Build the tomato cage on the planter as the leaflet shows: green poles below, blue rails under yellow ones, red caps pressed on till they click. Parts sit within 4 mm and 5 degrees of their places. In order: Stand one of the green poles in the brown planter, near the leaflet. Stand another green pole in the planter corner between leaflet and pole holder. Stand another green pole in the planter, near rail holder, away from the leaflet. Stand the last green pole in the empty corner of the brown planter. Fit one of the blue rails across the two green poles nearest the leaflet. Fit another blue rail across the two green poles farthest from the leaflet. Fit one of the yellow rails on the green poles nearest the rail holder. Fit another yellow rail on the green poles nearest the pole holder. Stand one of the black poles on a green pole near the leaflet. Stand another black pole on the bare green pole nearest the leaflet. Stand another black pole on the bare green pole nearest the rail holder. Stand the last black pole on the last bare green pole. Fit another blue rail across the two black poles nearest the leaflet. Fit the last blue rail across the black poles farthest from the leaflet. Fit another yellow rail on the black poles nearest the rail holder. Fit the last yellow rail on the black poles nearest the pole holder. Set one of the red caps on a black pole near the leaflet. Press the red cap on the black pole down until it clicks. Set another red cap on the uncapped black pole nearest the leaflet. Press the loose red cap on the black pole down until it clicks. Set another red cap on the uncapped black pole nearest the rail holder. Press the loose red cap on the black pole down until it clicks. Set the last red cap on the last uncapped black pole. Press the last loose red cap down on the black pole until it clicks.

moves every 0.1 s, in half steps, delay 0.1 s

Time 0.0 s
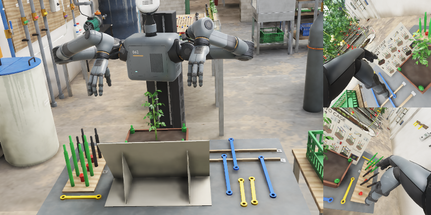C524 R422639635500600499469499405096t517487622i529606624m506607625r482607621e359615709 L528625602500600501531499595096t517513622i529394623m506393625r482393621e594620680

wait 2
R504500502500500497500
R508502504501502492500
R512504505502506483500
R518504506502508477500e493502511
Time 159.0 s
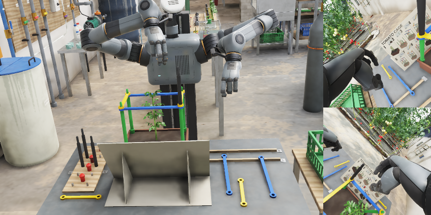C524 R490598595501600492518492402029t517524624i526569624m506569624r487540566e409588661 L558638584500600500525500597014t517475608i526432609m506456575r487459567e621586679

R401514540504504499500
R398514540506504501500
R398514540
R399516541504504502500
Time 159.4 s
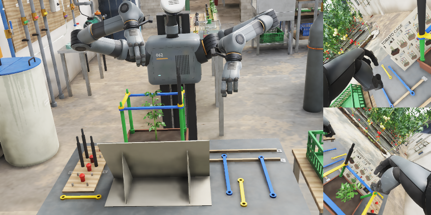C524 R469601604501600495516495401029t517524624i526569624m506569624r487540566e394591677 L558639584500600500525500597014t517475608i526432609m506456575r487459567e621586679

R402514542
R402514542504504499500
R402514542504504499500
R401514540503504500500
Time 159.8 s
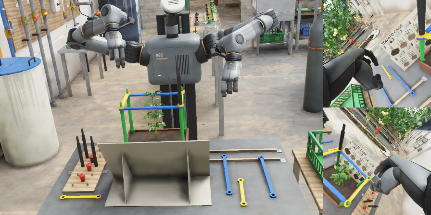C524 R447604613501600497513496401029t517524624i526569624m506569624r487540566e385593700 L558638584500600500525500597014t517475608i526432609m506456575r487459567e621586679

R402512539504504502500
R407512538506504501500
R419512533e510504572
R435510528503502500500
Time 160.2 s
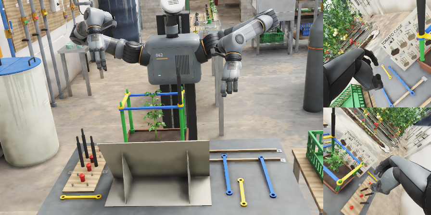C524 R425607622500600499510499401029t517524624i526569624m506569624r487540566e385593722 L558638584500600500525500597014t517475608i526432609m506456575r487459567e621586679

R463504515
hold
hold
hold
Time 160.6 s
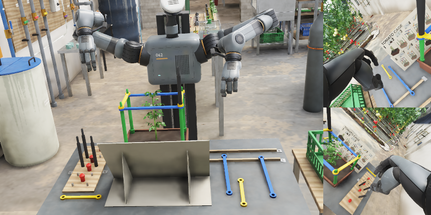C524 R416608626500600500509500400029t517524624i526569624m506569624r487540566e387594730 L558638584500600500525500597014t517475608i526432609m506456575r487459567e621586679

hold
hold
R500504500 L500504500
R500516500e500516503 L500516500e500514500
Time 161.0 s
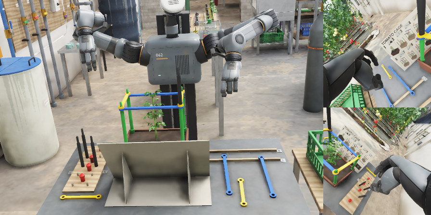C524 R416608626500600500509500400029t517524624i526569624m506569624r487540566e386594729 L558638584500600500525500597014t517475608i526432609m506456575r487459567e621586679

R500532500e500534503 L500532500e500532500
R500544500e501542504 L500544500e500542500
R500550500e502542506 L500550500e500544500
R500552500e501544504 L500550500e502544499
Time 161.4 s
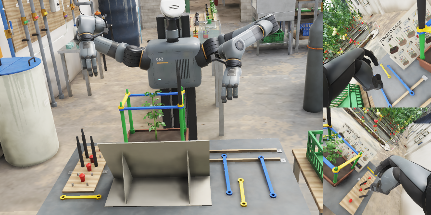C524 R416616626500600500509500400029t517524624i526569624m506569624r487540566e387600730 L558646584500600500525500597014t517475608i526432609m506456575r487459567e621591679

R500542500e498542501 L500542500e500542500
R500536500e500540500 L500536500e500540500
R500540500e500542500 L500538500e500540500
R500538500e500542500 L500538500e500540500
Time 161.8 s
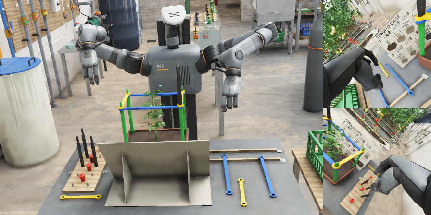C524 R416626626500600500509500400029t517524624i526569624m506569624r487540566e387609730 L558656584500600500525500597014t517475608i526432609m506456575r487459567e621601679

R500528500e499542496 L500528500e498540501
Re499522496 L500512500
hold
hold
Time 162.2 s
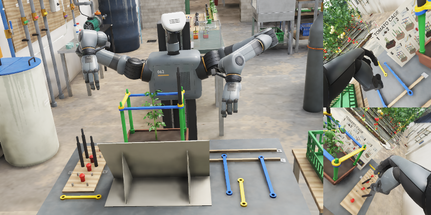C524 R416630626500600500509500400029t517524624i526569624m506569624r487540566e387616729 L558661583500600500525500597014t517475608i526432609m506456575r487459567e621608679

L501502502
R500502500
R499506498
R494522487497498500500
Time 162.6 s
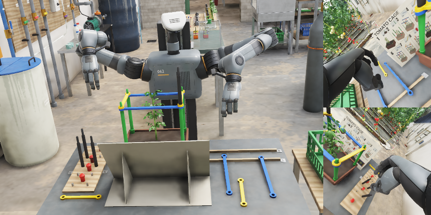C524 R416631626500600500509500400029t517524624i526569624m506569624r487540566e387616729 L558661584500600500525500597014t517475608i526432609m506456575r487459567e621608679

R490542472
R485562460497496500500
R483578452497494500500
R481586446494494499500
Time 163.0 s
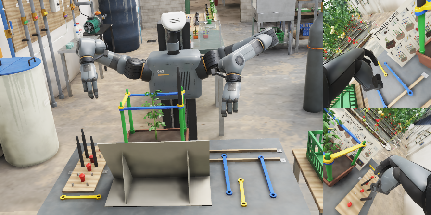C524 R414641619500600499512499401029t517524624i526569624m506569624r487540566e386616728 L558661584500600500525500597014t517475608i526432609m506456575r487459567e621608679

R480590444494494499500
R481592446494492499500
R481594448494492499500
R482594453494494499500
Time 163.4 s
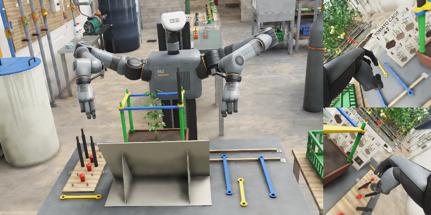C524 R410661607501600496517496402029t517524624i526569624m506569624r487540566e385617722 L558661584500600500525500597014t517475608i526432609m506456575r487459567e621608679

R484596461494494499500
R492592478
R498582494
R500564500
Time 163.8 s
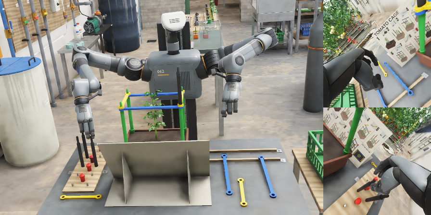C524 R407681600501600493521493402029t517524624i526569624m506569624r487540566e382620714 L558661584500600500525500597014t517475608i526432609m506456575r487459567e621608679

R498548501
R500526500
hold
hold
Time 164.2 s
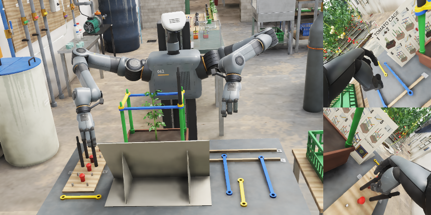C524 R407690600501600493521493402029t517524624i526569624m506569624r487540566e382622712 L558661584500600500525500597014t517475608i526432609m506456575r487459567e621608679

hold
hold
R500518500t500503500i500498500m500498500
R498534501t500505500i500496500m500496500
R498528501t500505500i500496500
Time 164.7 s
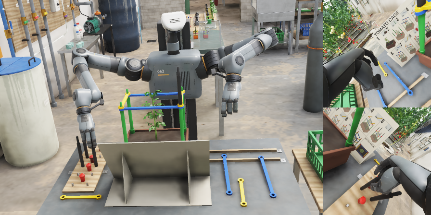C524 R407692600501600493521493402027t517525624i525568624m506568624r487540566e382623712 L558661584500600500525500597014t517475608i526432609m506456575r487459567e621608679

R500510500t500505500i500496500m500496500
Rt500505500i500496500m500496500
Rt500504500i500496500m500496500
Rt500505500i500495500m500496500
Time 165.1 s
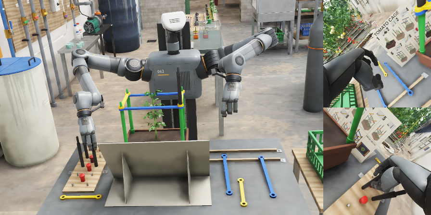C524 R407695600501600493521493402016t517531624i525563625m506563624r487540566e381623711 L558661584500600500525500597014t517475608i526432609m506456575r487459567e621608679

Rt500505500i500495500m500496500
Rt500505500i500495500m500496500
Rt500502499i500499500m500500499
Rt501513496i500495498m500495498r500500499
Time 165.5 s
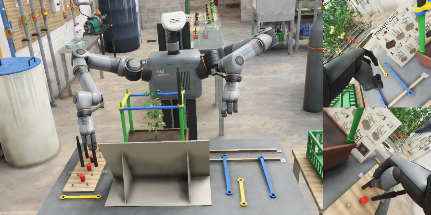C524 R407695600501600493521493402009t517534624i525559625m506560625r487540566e381623711 L558661584500600500525500597014t517475608i526432609m506456575r487459567e621608679

R500498500t503525490i499489495m500490495r500500497
R500490500t504531485i499484493m500486493
R500478500t504529486m500486493r500500497
R500466500t504529486i499484494m500485493r500500497
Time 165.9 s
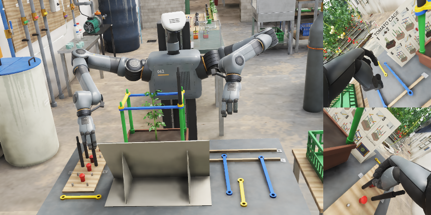C524 R407693600501600493521493402005t517537623i525559624m506560624r487540564e382623712 L558661584500600500525500597014t517475608i526432609m506456575r487459567e621608679

R500462500
R500474500r500500497
hold
Rr500501497
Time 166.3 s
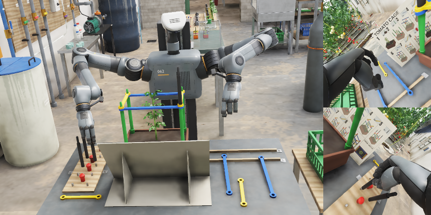C524 R407687600501600493521493402005t517537623i525559625m506560624r487540560e382622713 L558661584500600500525500597014t517475608i526432609m506456575r487459567e621608679

hold
R503496500
R507482499r500501498
R516466497
R523448497
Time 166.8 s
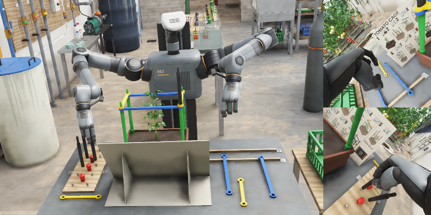C524 R408685600501600493521493402005t517537623i525559625m506560624r487542558e382622713 L558661584500600500525500597014t517475608i526432609m506456575r487459567e621608679

R529434494
R533420493
R538412492499500498500
R541406493
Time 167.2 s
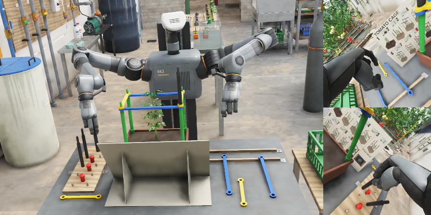C524 R414672599501600493521493402005t517537623i525559625m506560624r486542556e382620713 L558661584500600500525500597014t517475608i526432609m506456575r487459567e621608679

R541406493
R539406491
R539406491e505490468
R541406493499500498500e508486462
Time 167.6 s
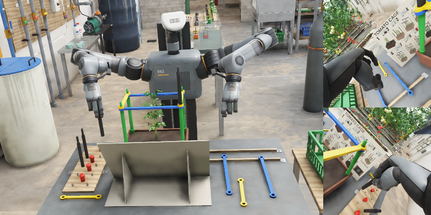C524 R422651597502600492520492402005t517537623i525559625m506560624r486542556e383620708 L558661584500600500525500597014t517475608i526432609m506456575r487459567e621608679

R541404493
R541406493
R539406491497500500500
R542406491
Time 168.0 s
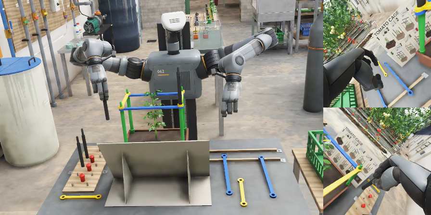C524 R431630596503600492520491402005t517537623i525559625m506560624r486542556e385617698 L558661584500600500525500597014t517475608i526432609m506456575r487459567e621608679

R541406493
R542408491
R542414491e535470448
R539436494e531472462
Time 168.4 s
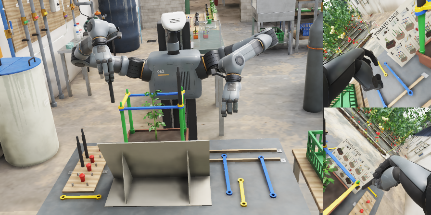C524 R440610594503600491520490403005t517537623i525559625m506560624r486542556e390613685 L558661584500600500525500597014t517475608i526432609m506456575r487459567e621608679

R533462496497500500500
R519500498
R504526499
R497524500
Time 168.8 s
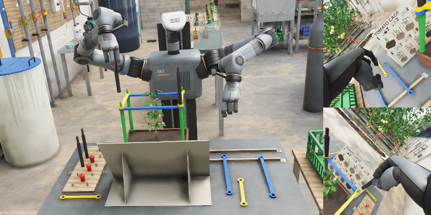C524 R447602593503599490520489403005t517537623i525559625m506560624r486542556e394609680 L559661584500600500525500597014t517475608i526432609m506456575r487459567e621608679

hold
hold
Rt504528487i499483493m500484492r500501500
R500500500
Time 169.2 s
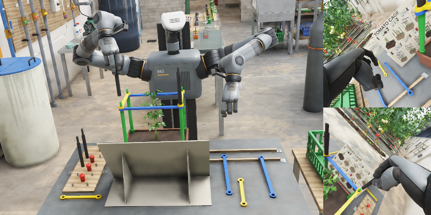C524 R447605593504599490520489403005t517537623i525559625m506560624r486542556e393610681 L558661584500600500525500597014t517475608i526432609m506456575r487459567e621608679

hold
hold
hold
R501518502
R503532503497498500500
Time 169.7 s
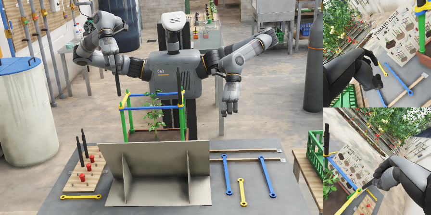C524 R447605592504599489520489403005t517537623i525559624m506559624r486543556e393610681 L558661584500600500525500597014t517475608i526432609m506456575r487459567e621608679

R501532502
R501522502
R501516502
R500514500
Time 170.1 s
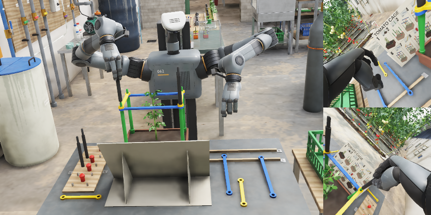C524 R447611593504599488521488403005t517537623i525559624m506559624r486543556e391613683 L558661584500600500525500597014t517475608i526432609m506456575r487459567e621608679

R500516500
R500518500
R498520501
R498522501
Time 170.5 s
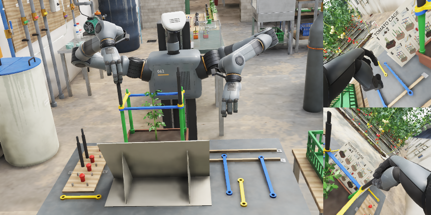C524 R447615593504599488521488403005t517537623i525559624m506559624r486543556e390614684 L558661584500600500525500597014t517475608i526432609m506456575r487459567e621608679

R500514500
R500504500
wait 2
Rt503521491i499487495m500488494
Rt501507498i500496499m500496499
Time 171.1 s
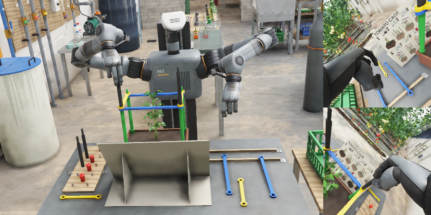C524 R447617593504599488521487403006t517537623i525559625m506559624r486543556e389614685 L558661584500600500525500597014t517475608i526432609m506456575r487459567e621608679

Rt500499500i500501500m500501500
Rt500499500
Rt500499500i500502500m500502500
Rt500498500i500502500m500502500
Rt500494500i501506500m500506500r500499502
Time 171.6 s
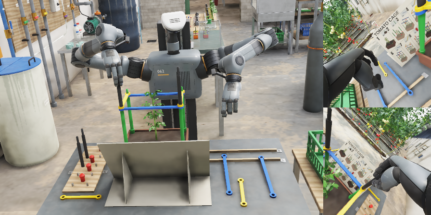C524 R447617593504599488521488403011t517534623i525561625m506562624r486543556e389615685 L558661584500600500525500597014t517475608i526432609m506456575r487459567e621608679

Rt500488500i501510500m500511500r500499505
Rt500491500i501507500m500508500r500499505
Rm500503500r500499505
Rm500499500r500499505
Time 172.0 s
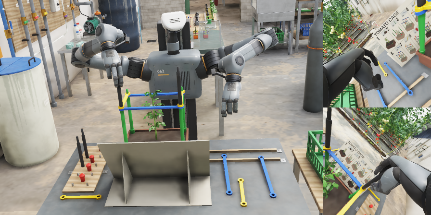C524 R447618593504599488521488403030t517524623i526570625m506571624r487542561e389615685 L558661584500600500525500597014t517475608i526432609m506456575r487459567e621608679

Rr500499504
Rr500499503
hold
R500498500
hold
R500494500
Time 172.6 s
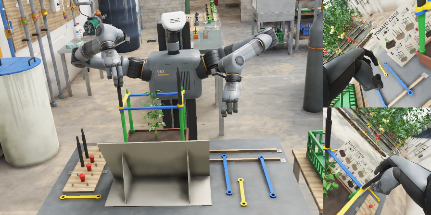C524 R447617593504599488521488403030t517524623i526570625m506570624r487540566e389615685 L558661584500600500525500597014t517475608i526432609m506456575r487459567e621608679

R500476500
R500452500
R503426500e522474479
R495418504
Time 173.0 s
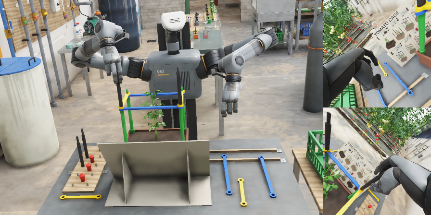C524 R447612593504599488521488403030t517524623i526570625m506570624r487540566e390613683 L558661584500600500525500597014t517475608i526432609m506456575r487459567e621608679

R467448517
R435490531501500502500
R417528540
R417552540
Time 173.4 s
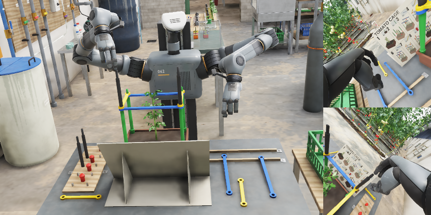C524 R441601596503599489521488403030t517524623i526570625m506570624r487540566e391611685 L559661584500600500525500597014t517475608i526432609m506456575r487459567e621608679

R424564537503500500500
R431570533
R437578531
R439584532503500500500
